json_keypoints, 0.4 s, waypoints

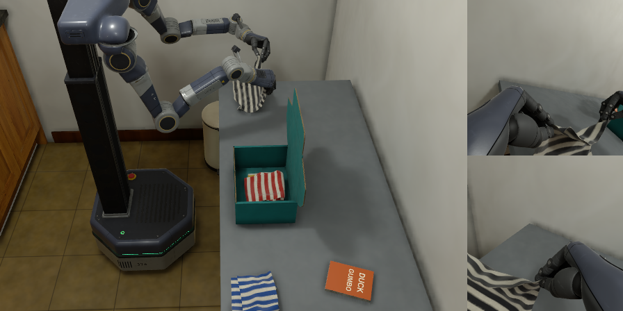R 582 -4 940, 12 43 -89, 98 9 18, 0, tips 12 47 124, 23 49 125, 3 52 127, -12 49 120, -27 49 110. L 585 223 931, 0 -92 -39, -97 9 -21, 0, tips 14 -39 125, 21 -51 126, 4 -49 125, -13 -47 122, -28 -49 109. Base. Camera 399 -1558 2044, 3 72 -69, 100 -4 0
{"right": {"points": [566.8, -56.1, 1047.3, 571.8, -5.1, 938.3, 591.5, -3.4, 941.9], "thumb": [11.9, 47.3, 123.6], "index": [23.0, 48.8, 125.2], "middle": [3.2, 51.8, 126.5], "ring": [-12.5, 49.1, 120.2], "little": [-27.1, 49.4, 109.5]}, "left": {"points": [584.6, 333.0, 977.8, 575.0, 223.5, 928.7, 594.5, 221.7, 932.8], "thumb": [13.6, -38.6, 125.1], "index": [20.7, -50.9, 125.8], "middle": [4.3, -48.5, 125.3], "ring": [-12.6, -46.6, 121.9], "little": [-27.6, -48.7, 109.5]}, "base": [0.0, 0.0, 0.000]}

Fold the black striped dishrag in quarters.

{"right": {"points": [569.9, -54.8, 1078.1, 574.4, -4.3, 968.9, 594.1, -2.6, 972.3], "thumb": [16.9, 62.9, 117.0], "index": [19.9, 37.9, 121.0], "middle": [4.2, 44.1, 122.2], "ring": [-12.5, 49.2, 120.2], "little": [-27.0, 49.4, 109.5]}, "left": {"points": [588.5, 333.9, 1008.4, 578.6, 224.3, 959.5, 598.1, 222.5, 963.6], "thumb": [16.5, -59.9, 116.9], "index": [19.5, -37.8, 120.1], "middle": [4.7, -43.2, 122.4], "little": [-27.5, -48.6, 109.5]}, "base": [0.2, 0.3, 0.000]}
